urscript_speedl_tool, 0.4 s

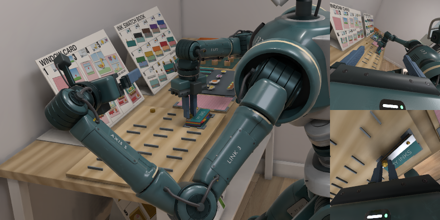R 53 599 1452, 0 100 0, 81 0 59, 16. L -131 340 1027, 31 7 95, 90 -33 -27, 110. Base. Camera 652, -2 37 93, 100 5 0

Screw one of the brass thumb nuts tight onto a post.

speedl(in_tool([0.000, 0.000, 0.000, 0.00, 0.00, 0.00]), a=5) # right
rq_move(189) # right
speedl(in_tool([0.000, 0.000, 0.000, 0.00, 0.00, 0.00]), a=5) # left
rq_move(0) # left
set_base([0.000, 0.000, 0.000])
